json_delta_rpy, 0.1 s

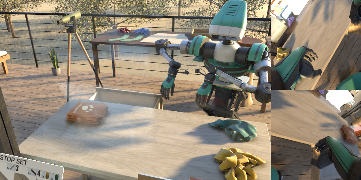R 392 -250 877, -11 0 -99, 99 -2 -11, 34, tips 15 22 124, 21 71 125, 4 71 125, -12 72 122, -27 74 109. L 385 -17 896, -14 2 -99, -98 12 14, 40, tips 15 -19 124, 21 -74 125, 4 -74 125, -13 -75 122, -27 -76 110. Base. Camera 1800 549 1733, -70 -55 -45, -60 80 -4

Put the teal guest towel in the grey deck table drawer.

{"right": {"position": {"x": 4.8, "y": 19.2, "z": 4.2}, "rotation": {"roll": 0.0, "pitch": -0.8, "yaw": -1.2}}, "left": {"position": {"x": 4.5, "y": 18.4, "z": 8.5}, "rotation": {"roll": -0.4, "pitch": -0.9, "yaw": -0.7}}}
